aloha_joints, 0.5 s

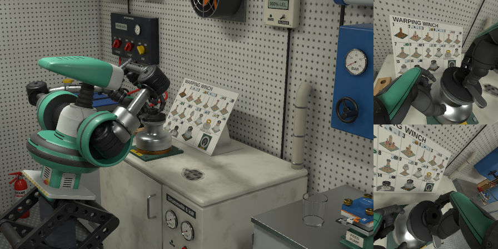R joints 145 -6 -97 81 97 -107 119, 478 101 1007, 2 -1 -100, 76 -65 2, 42, tips 13 17 124, 23 74 125, 6 73 125, -10 43 56, -22 42 51. L joints 53 95 -27 132 105 -38 53, 476 174 947, -2 -72 -70, -100 1 2, 44, tips 15 -6 124, 15 -87 125, 7 -43 74, -10 -40 66, -21 -39 60. Torso joints 123. Base. Camera -661 -1765 1595, 55 78 -29, 82 -58 0
[0.923, 1.662, -0.479, 2.313, 1.835, -0.668, 0.926, 0.46, 0.015, -0.006, 0.124, 0.015, -0.087, 0.125, 0.007, -0.043, 0.074, -0.010, -0.040, 0.066, -0.021, -0.039, 0.060, 2.535, -0.099, -1.695, 1.409, 1.686, -1.867, 2.081, 0.43, 0.013, 0.017, 0.124, 0.023, 0.074, 0.125, 0.006, 0.073, 0.125, -0.010, 0.043, 0.056, -0.022, 0.042, 0.051, 0.123, 0.000, 0.000, 0.000]

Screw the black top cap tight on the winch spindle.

[0.922, 1.660, -0.479, 2.312, 1.832, -0.668, 0.927, 0.46, 0.015, -0.006, 0.124, 0.015, -0.087, 0.125, 0.007, -0.043, 0.074, -0.010, -0.040, 0.065, -0.021, -0.039, 0.059, 2.531, -0.081, -1.687, 1.427, 1.675, -1.850, 2.055, 0.48, 0.013, 0.014, 0.124, 0.023, 0.076, 0.126, 0.006, 0.075, 0.125, -0.010, 0.042, 0.056, -0.021, 0.042, 0.051, 0.123, 0.000, 0.000, 0.000]
